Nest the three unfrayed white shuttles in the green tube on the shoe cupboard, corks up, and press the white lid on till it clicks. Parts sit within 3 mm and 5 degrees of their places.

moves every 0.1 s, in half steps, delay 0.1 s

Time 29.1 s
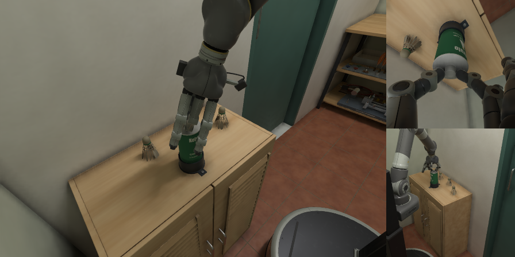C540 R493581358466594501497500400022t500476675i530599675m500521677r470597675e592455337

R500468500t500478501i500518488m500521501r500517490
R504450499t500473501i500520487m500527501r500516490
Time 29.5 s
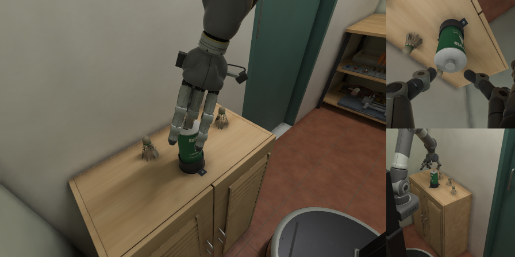C540 R494573358466594501497500400068t500453676i530618663m500544679r470613666e598452335

R530418492t500470500m500528499r500509493
R535428491t500470499m500528499r500505496
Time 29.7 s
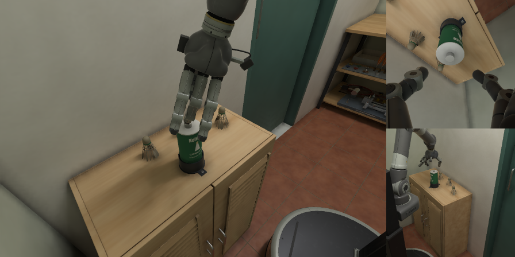C540 R497563357465594501497500400101t500437676i530623659m500562679r470622659e605449332

R530448492t500478501i500501499m500523500
R523466493m500516499
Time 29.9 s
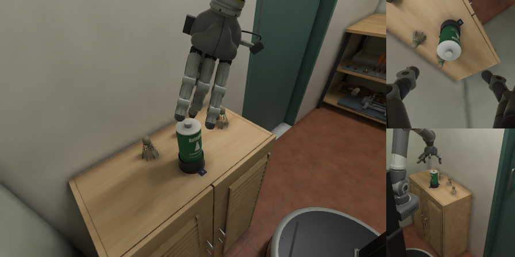C540 R500556356465594501497500400137t500419676i530624657m500580678r470624657e611447330

R513484497
R503496500t500495499m500502500
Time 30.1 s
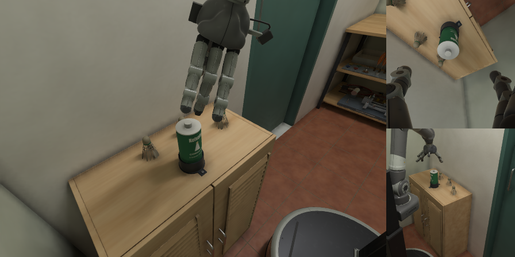C540 R503553356465594501497500400152t500411677i530624657m500590678r470625657e613446330

hold
hold
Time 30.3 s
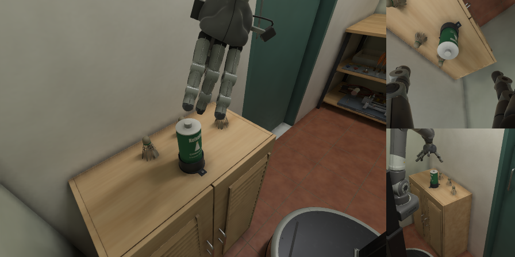C540 R503553356466594501497500400152t500409677i530625657m500591678r470625657e613446330

Rt500499499
hold
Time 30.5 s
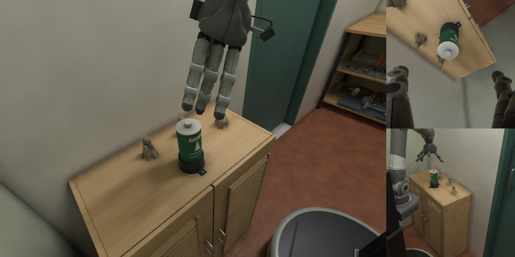C540 R503553356466594501497500400152t500407676i530625657m500591678r470625657e613446330

R500500500
hold
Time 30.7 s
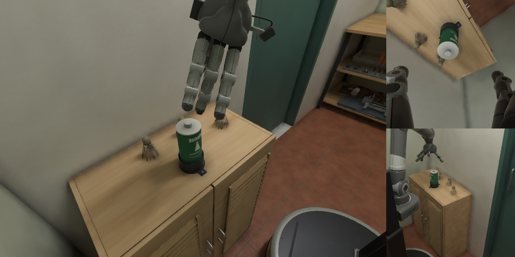C540 R503553356466594501497500400152t500408676i530625657m500591678r470625657e613446330

hold
hold
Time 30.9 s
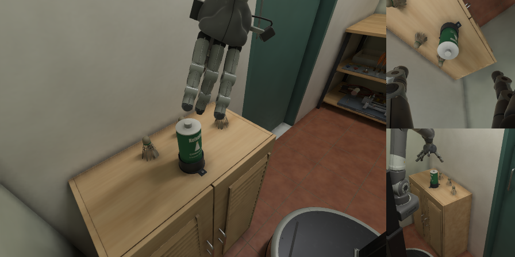C540 R503553356466594501497500400152t500407676i530625657m500591678r470625657e613446330

hold
hold
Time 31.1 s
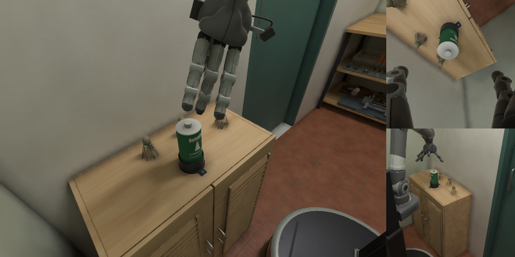C540 R503553356466594501497500400152t500407676i530625657m500591678r470625657e613446330

done
